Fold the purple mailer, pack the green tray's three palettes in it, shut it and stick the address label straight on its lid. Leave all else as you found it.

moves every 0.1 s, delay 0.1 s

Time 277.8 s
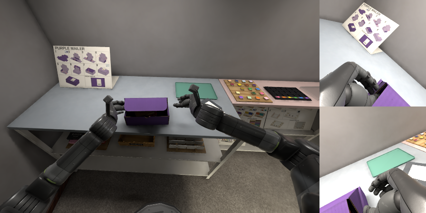C544 R525598365437565542555499583033t515523624i521571626m504571626r487571622l473573609e611586293 L456611370553543573583494444004t517465625i522445626m505445626r488453620l473451610e403614264 E492540

R477472503488478475500t500498500i500502500m500502500r500502500l499501500
R472477504488478475500t500495500i500504500m500505500r500504500l500504500 Li499507498m500512494
R468481505489478475500t500498500i500501500m500501500r500501500l500501500
R458488507489478475500t500495500i500505500m500505500r500505500l500505500
R448496509489479475500t500498500i500502500m500501500r500502500l500502500
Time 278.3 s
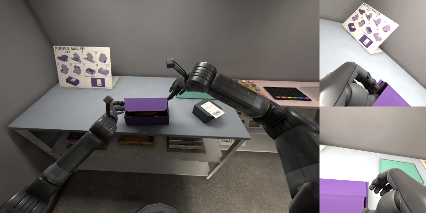C544 R511589367462592506520502598041t515519624i521575626m504575626r487575622l472577609e594571312 L456611370553543573583493444004t517465625i522445626m505445626r488453620l473451610e404614264 E492540

R440501510489479475500t500495500i500505500m500505500r500505500l500505500e426471533
R439502510490479476500
R450502508492483481500
R463502505494488486500 L501500499
R482501502498494492500 Lt498481493m499513493
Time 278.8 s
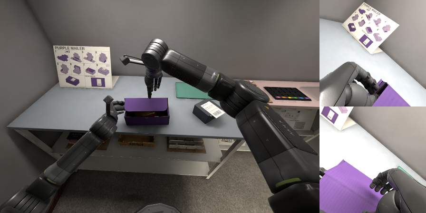C544 R489590370497599484494516599050t514514624i521579626m504580626r487580622l473582609e565560322 L457611370553543573583493444004t517465625i522445626m506446626r488453620l473451610e404614264 E492540

hold
hold
R502499500500500501500
hold
hold
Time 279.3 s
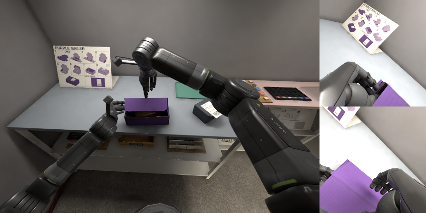C544 R486590370502599483491517598050t514514624i521579626m504580626r487580622l473582609e557558322 L456611370553543573582494444004t516465625i521445626m502447625r488453620l473451610e404614264 E492540

R501505498502501500500 Lt499473489i499511495m503513493
R501510497504502500500t501500500m500499500 Lt499477491i499510496m502511494r500501500
R502516496506503501500 Lt499492498i500503499m500504498
R502517496507504501500 Lt498500500i500497501m496500500r500499500l500499500
R503517496506504501500 Lt499501500i500497501m499498501r500498500l500498500
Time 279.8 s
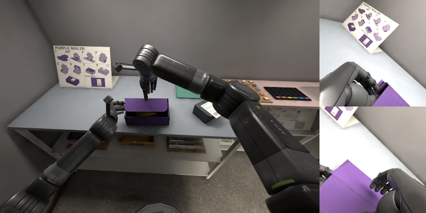C544 R486596370501599490494510599050t515514624i521579626m504579626r487580622l473582609e560562322 L457611370554543572582493443004t518466625i522446625m504448625r488454620l473451610e404614264 E492540

R502514496505503500500 Lt499499499i500499500m499499500r500499500l500499500
R502508497 Lt499499499i500499500m499498500r500499500l500499500
Lt499502499i500496500m499496500r500496500l500496500
Lt498505499i500492500m500490500r500489501l499487501
Lt497505499m501491500r500490500l500489500
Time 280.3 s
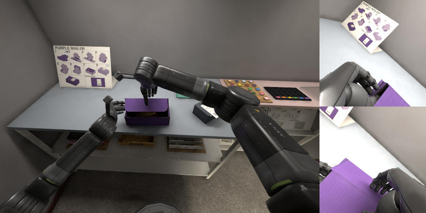C544 R486600369500600494497506600050t515514624i521579626m504579626r487580622l473582609e561565322 L457611370554544572582493443011t518469625i522442626m502444625r488451620l473447609e404614263 E492540

Lt496504499i500496500r500490501
Rt500501500 L501499498t497503499i500498500m501497500r500492501l500495499
L498500494t498503499i500498500m501498500r500493501l500494500
L494500487t499503500i499497500m501497500r500494500l500494500
L487501479t500501501r500497500
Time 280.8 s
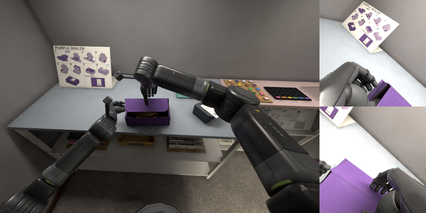C544 R486600369500600494497506600050t515514624i521579626m504579626r487580622l473582609e561565322 L456612368554544572582493443025t514476623i521435626m504435625r488435621l473433610e402614262 E492540

L482501473t501498501m500499500
L475496476e474492476
Rt500501500 L470489483t501496500e471485480
L466484488e470480483
L468484490e473480483
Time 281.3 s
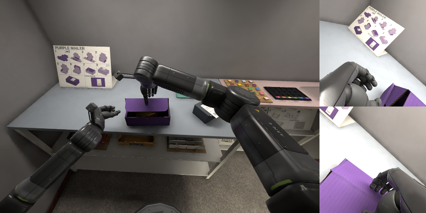C544 R486599369500600494497506600050t515514624i521579626m504579626r487580622l473582609e561565322 L443609358553544572582493443023t515473624i521434626m504434625r488434621l473431609e390609251 E492540

L480489493
Rt500501500 L492494497
R501500500
hold
hold
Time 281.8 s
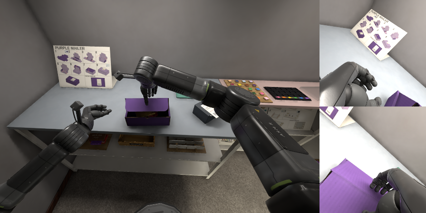C544 R486600369500600494497506600049t515515624i521579626m504579626r487580622l473582609e561565322 L437606357554544572582493443023t515472624i521434626m504434625r488434621l473431609e386606248 E492540

hold
hold
R502499499 L502499499
hold
R502499500
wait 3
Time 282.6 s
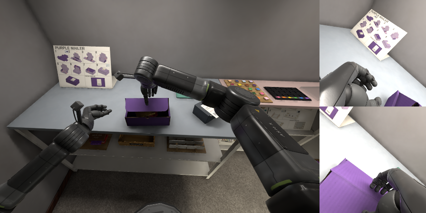C544 R487600369500600494497506600049t515515624i521579626m504579626r487580622l473582609e561565322 L438606357553544572582493443023t515472624i521434626m504434625r488434621l473431609e386606248 E492540

R504502496510501500500t500502500i500498500m500499500r501495500l500495500e510501499
R506505493520501501500t500508499i500496499m500497499r501493500l500493500
R505508491526500501500l500494500
R503510493526500501500t500507499i500496499m500497499r500496500l500496500
R501512494526500501500t499505500i500497500m500498500r500497500l500497500
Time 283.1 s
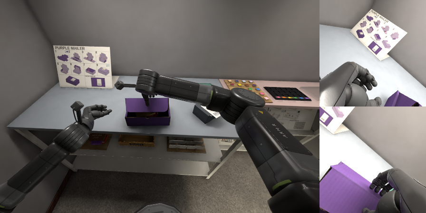C544 R488601368500598520498480598040t516521624i521576625m504576625r488574622l473575609e567568321 L438606357554544572582493443023t515472624i521434626m504434625r488434621l473431609e386606248 E492540

R501514494525500501500i500497500m500498500
R502517493525500500500t499503500i500497500m500498500r500497500l500498500e502517496 L501499500
R502520492526500500500t500503500i500497500m500497500l500498500e499518496
R502524490525500501500t500503500i500497500r500498499l500497500e496522495
R501525489522500501500t500503500m500498500r500498499e495524494
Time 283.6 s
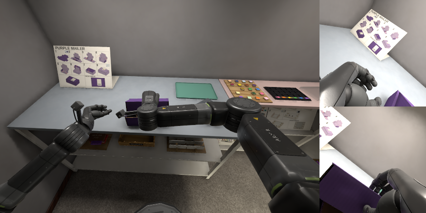C544 R488608367499581559498441581033t516525624i521572625m504573625r488571622l473572609e568577319 L438606357554544572582493443023t515472624i521434626m504434625r488434621l473431609e386606249 E492540

R501518492514500501500t500504500i500497500m500498500l500498500
Rm500497500r500499500l500498500
Rt500504499i500496500
hold
Ri500497499
R501502499497500500500t500502500i500499500m500499500
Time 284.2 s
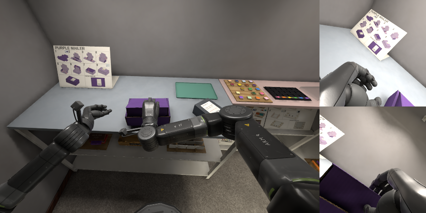C544 R488613365498570571499429570031t515525624i521571625m504571625r488570622l473569609e566581318 L438606357554544572582493443023t515472624i521434626m504434625r488434621l473431609e386606249 E492540

R502503499492500500500t500500501i500501500m500501500r500501500
R502503499486500500500t500499500i500501500l500501500
R502501499482500499500i500501500m500502500r500502500l500502500
R501500499479500499500m500501500r500501500l500501500e504489503
R501501499477500499500t500501500r500501500l500502500
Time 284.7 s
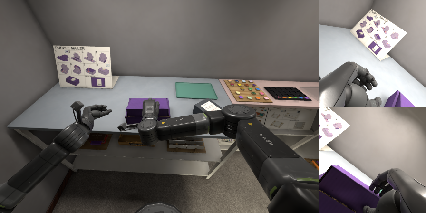C544 R488615363499585553498447585035t515524624i521573625m504574625r488572622l473570609e568579318 L438606357554544572582493443023t515472624i521434626m504434625r488434621l473431609e386606249 E492540

R501503499477500500500l500501500
R501506498477500500500
R501508498479500500500m500499500
R501510498483500500500e499497501
R501511498488500500500
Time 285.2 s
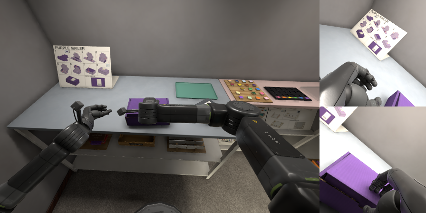C544 R488618362500598520498480598036t515524624i521573625m504575625r488572622l473571609e568576319 L438606357553544572582493443023t515472624i521434626m504434625r488434621l473431609e386606248 E492540

R501510499493500500500m500497500
R501508499
Ri500501500
hold
hold
Ri500500499e500510497
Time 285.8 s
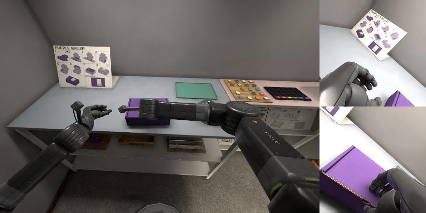C544 R488621361500599514498486599035t515524624i521574625m504574625r488572622l473571609e568577319 L438606357554544572582493443023t515472624i521434626m504434625r488434621l473431609e386606248 E492540

Ri500499500e498526491
Rm500498499e495539486
Re491544482
Ri500499500e488544480
Rm500499500e484543478
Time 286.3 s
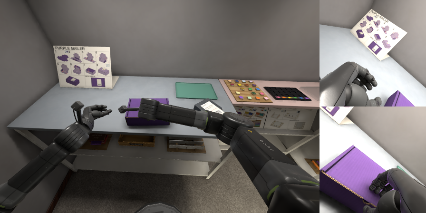C544 R488621361500599514498486599034t515524624i521573625m504573625r488572622l473571609e566589314 L438607357554544572582493443023t515472624i521434626m504434625r488434621l473431609e386606248 E492540

Rm500500501e481541476
R501500499i500498500e478538474
Re475534473
Rm500501500e472532471
Re469529470
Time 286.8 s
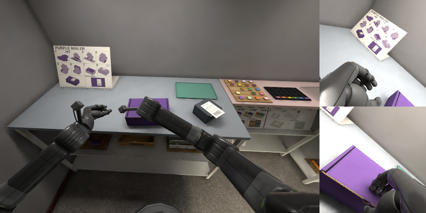C544 R488621361499599514498486599034t515524624i521572625m504572625r488572622l473571609e557608303 L438606357554544572582493443023t515472624i521434626m504434625r488434621l473431609e386606248 E492540

Re468525470
R502501500e476517478
Re487508488
hold
hold
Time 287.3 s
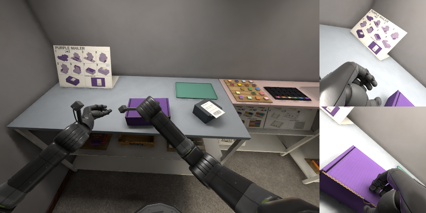C544 R488621361499599514498486599034t515524624i521572625m504573625r488572622l473571609e545618292 L438606357553544572582493443023t515472624i521434626m504434625r488434621l473431609e386606249 E492540

hold
R502499499i500499500m500499500r500499500l500499500 L502499500500501500500i500501500l500501500
R502491499 L504498503499504501500m500501500r500501500
R503480500t500501500i500497500e501490512 L507497508498509503500t500499500i500502500m500502500l500502500
R507463500501499500500t500499500i500499500m500499500l500502500e504484519 L512496515495518505500t501496499i500503499m500501500
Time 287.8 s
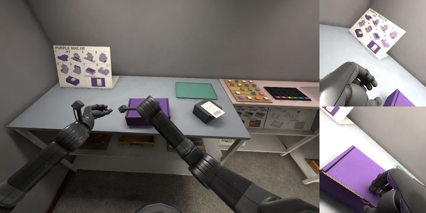C544 R488620361500599514498486599033t515524624i521572625m504572625r488572622l473570609e545618292 L439606358556545570580493441022t515472624i521435626m504435625r488434621l473432610e386606249 E492540

R516453498502498500500l500503500e517478527 L517495520493525507500t500498500i500502500m500502500r500502500l500502500
R531453496505495501500e541477527 L519493523493528508500t500497500i500503500m500501500
R546461495507493502500t499500500i500499500m500499500r500499500e563479521 L521493524493529508500t501492498i500505499m500502499r500502500l500502500
R559472493508491503500t500504499i500498499e573490504 L521493525492530508500t500499500i500501500m500501500
R564479492509489503500t500501500i500499500r500499500l500499500 L522493525492530508500t500494499i500503499m500502500r500502500l500502500
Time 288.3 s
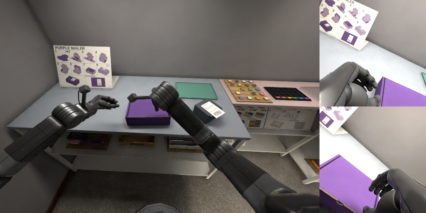C544 R504599360496597523490477597032t515523624i521570625m504571625r488571622l473573609e566608302 L449605368573560532545492411011t516465623i520440625m504437625r488437621l473435610e383589265 E492540

R566485492509489502500t500503500i500499500 L522492526493530508500t499503502i501498501m500501501r500501500
R567487492510489502500t500507499i500497500m500499500r500499500l500498500 L523493526493530509500t500499500i500501500r500501500
R567489492510489502500t500501500i500499500m500500501 L523493525493530508500t501494498i500504499m500502499r500501500
R568492492510489503500t500505499i500497500m500498500r500498500 L523494523493528508500t500501500i500500501m500501500
R567496492510489503500t500497501i500501500 L519494518495523506500i500499501
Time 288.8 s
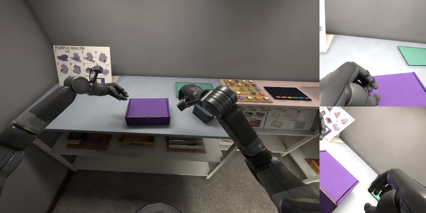C544 R532594357488593535474463589026t515528624i521568625m504570625r488570622l473571609e593609290 L458603378571570491503484401007t516463623i521442625m504439625r488438621l473436609e393580283 E492540

R567501492510489503500t500501500i500499500m500499500l500499500 L513495512497516505500i500497501
R566505492510489502500t500505499i500497499m500499499 L505498505499508503500
R565507492510489502500t500499500i500501500m500501500r500499500l500498500e542477429
R563509492510489503500t500503500i500499500m500499500e528481436 L498500499500500500500
R561510493510490503500t500496501i500501501r500499500e514490449
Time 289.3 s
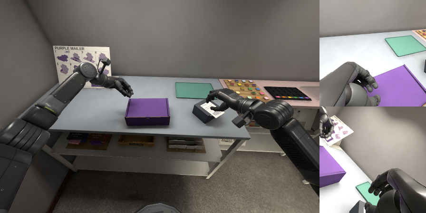C544 R567596354475584548459446573023t515530624i521567625m504569625r488568622l473570609e624598250 L462602382563573475485479403013t515467624i521439626m504439625r488439621l473436609e407574295 E492540

R561514495509491502500t501500500m500501500e500504462
R559519495509492502500t501505499i500497500m500499500
R545518495508493502500t500498500i500499500m500498500
R530515495506494501500
R514507497i500502500
